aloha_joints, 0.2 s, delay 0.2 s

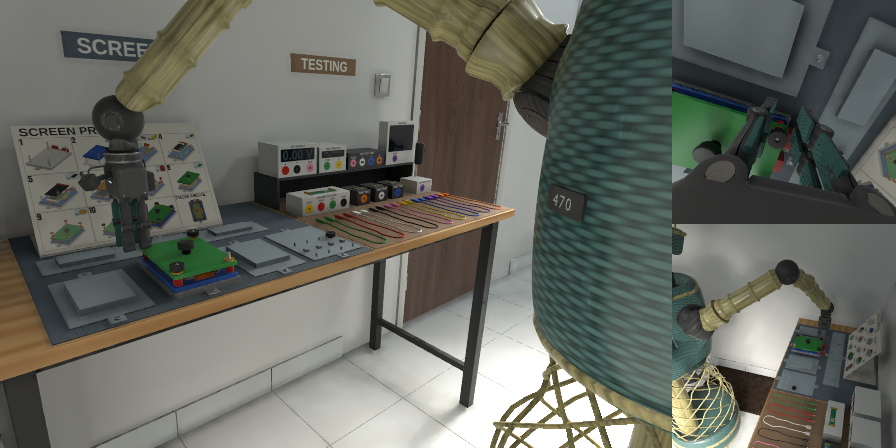R joints 129 26 4 89 -30 -42 -32, 800 -438 63, -1 0 -100, 60 -80 0, 30. Torso joints 621. Base. Camera 487 412 349, -10 -95 -29, -99 10 3
[2.254, 0.455, 0.070, 1.552, -0.516, -0.738, -0.562, 0.27, 0.621, 0.000, 0.000, 0.000]

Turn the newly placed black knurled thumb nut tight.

[2.305, 0.476, 0.026, 1.634, -0.538, -0.691, -0.560, 0.27, 0.621, 0.000, 0.000, 0.000]
